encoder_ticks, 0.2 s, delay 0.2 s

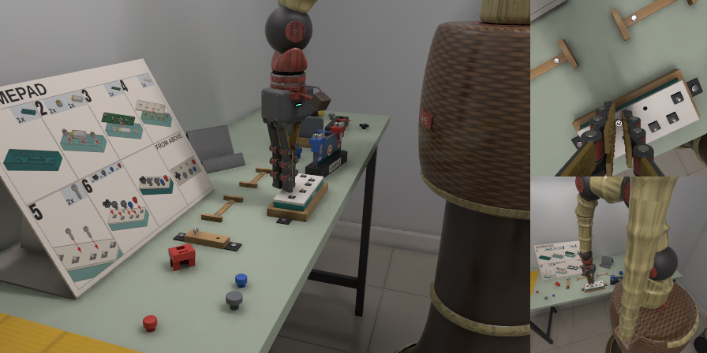R joints -9 26 54 86 -1 14 59, 493 71 51, 0 -1 -100, -75 -66 1, 8. Torso joints 394. Base. Camera 586 939 382, -6 -94 -35, -100 6 0
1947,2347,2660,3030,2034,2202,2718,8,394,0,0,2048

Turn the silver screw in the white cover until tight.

1948,2342,2666,3036,2045,2197,3302,6,394,0,0,2048
